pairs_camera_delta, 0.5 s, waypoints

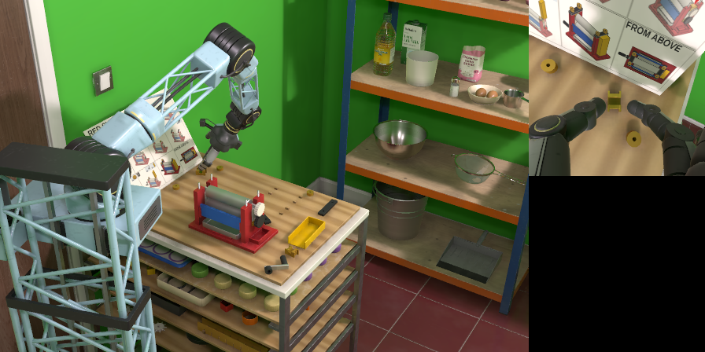R -211 -53 2602, -54 62 57, 19 -57 80, 30, tips 0 -28 176, 30 124 157, 0 25 178, -30 124 157. Base. Camera 1347, 0 -86 -51

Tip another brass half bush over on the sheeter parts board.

position x=+1 y=+25 z=+14 rotation rx=-0.5 ry=-0.2 rz=+0.3 grip=+1 thumb thumb_x=+0 thumb_y=+0 thumb_z=+0 index index_x=+0 index_y=+0 index_z=-1 middle middle_x=+0 middle_y=+0 middle_z=+0 ring ring_x=+0 ring_y=+1 ring_z=-1 | base forward=+0 left=+0 turn_left=+0.0
